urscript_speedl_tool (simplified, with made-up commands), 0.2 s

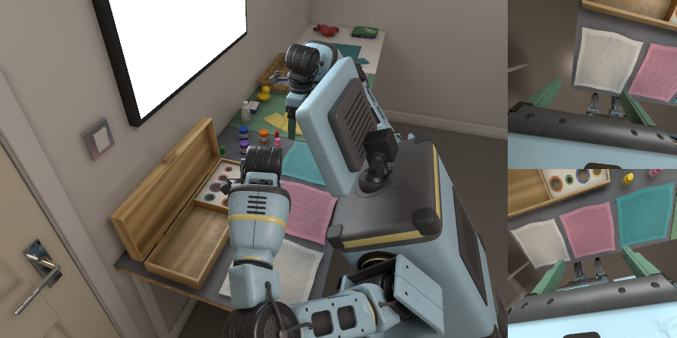R 123 557 868, 0 100 0, 39 0 92, 103. L 14 633 523, 0 100 0, 39 0 92, 106. Base. Camera 899, -1 64 77, 100 2 0

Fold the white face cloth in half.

right: speedl(in_tool([-0.011, -0.071, 0.099, 0.00, 0.00, 0.57]), a=5)
right: rq_move(27)
left: speedl(in_tool([0.002, -0.015, 0.073, 0.00, 0.00, 0.56]), a=5)
left: rq_move(28)
set_base([0.000, 0.000, 0.00])
